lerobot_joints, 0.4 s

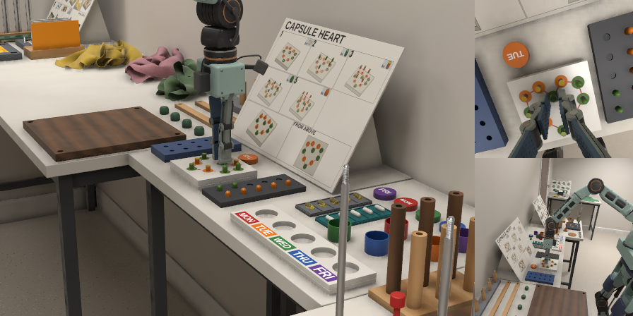R joints 19 57 18 89 -25 39 17, 578 -60 49, 0 0 -100, -9 -100 0, 16. Torso joints 437. Base. Camera -197 -1340 535, 51 80 -32, 84 -54 0
{"j1.pos": 18.6, "j2.pos": 56.7, "j3.pos": 18.1, "j4.pos": 88.6, "j5.pos": -25.1, "j6.pos": 38.6, "j7.pos": 16.5, "grip.pos": 11, "t1.pos": 436.5, "forward.pos": 0.0, "left.pos": 0.0, "turn_left.pos": 0.0}

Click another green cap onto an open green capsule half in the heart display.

{"j1.pos": 19.8, "j2.pos": 54.5, "j3.pos": 18.7, "j4.pos": 89.5, "j5.pos": -24.5, "j6.pos": 39.7, "j7.pos": 15.4, "grip.pos": 11, "t1.pos": 436.5, "forward.pos": -0.1, "left.pos": 0.0, "turn_left.pos": 0.0}
